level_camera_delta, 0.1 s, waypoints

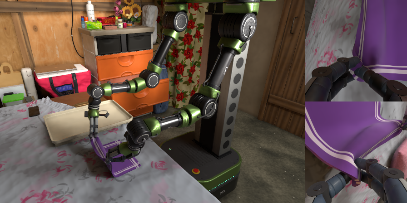R -314 615 927, 9 68 -73, 36 -71 -61, 0, tips 0 -4 146, 12 5 147, -12 7 147. L -192 616 735, -80 59 12, 59 72 37, 0, tips 0 5 144, 12 -2 147, -12 -3 147. Base. Camera 1192, 0 41 91, 100 0 0

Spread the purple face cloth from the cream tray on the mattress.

R511509508505469526500t500530481i500476487m500475487 L511509508500500502500t500475484i500522487m500523487 B500501501
